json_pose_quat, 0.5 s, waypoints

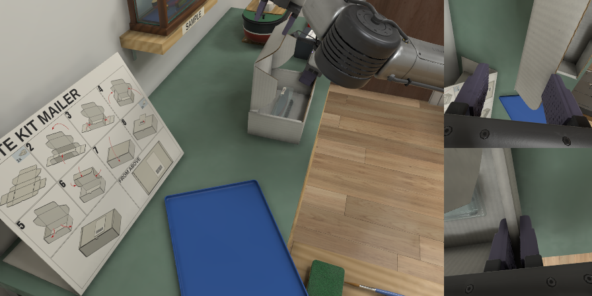R 506 86 858, 33 9 -94, 26 -96 0, 9. L 551 265 1092, 33 9 -94, -91 -24 -34, 65. Base. Camera 158 1059 1451, 42 -62 -66, -82 -57 0
{"right": {"position": [0.506, 0.086, 0.858], "rotation": [0.021, -0.976, -0.132, -0.173], "gripper": 0.009}, "left": {"position": [0.551, 0.265, 1.092], "rotation": [0.136, -0.781, 0.600, -0.104], "gripper": 0.065}, "base": [0.000, 0.000, 0.000]}

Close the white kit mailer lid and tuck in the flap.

{"right": {"rotation": [0.020, -0.974, -0.133, -0.181], "gripper": 0.007}, "left": {"position": [0.563, 0.268, 1.051], "rotation": [0.001, -0.792, 0.611, -0.002]}}
